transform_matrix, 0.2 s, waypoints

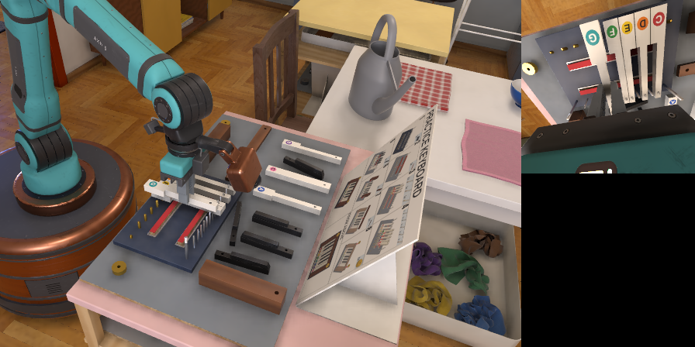R 738 -165 92, 0 0 -100, -13 99 0, 11. Camera 1153 -713 731, -32 70 -64, 88 47 8
matrix: -0.992 -0.127 -0.001 0.738 -0.127 0.992 -0.002 -0.165 0.001 -0.002 -1.000 0.092; gripper: 0.011

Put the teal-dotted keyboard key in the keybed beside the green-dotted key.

matrix: -0.992 -0.126 -0.002 0.735 -0.126 0.992 0.001 -0.162 0.002 0.001 -1.000 0.082; gripper: 0.000
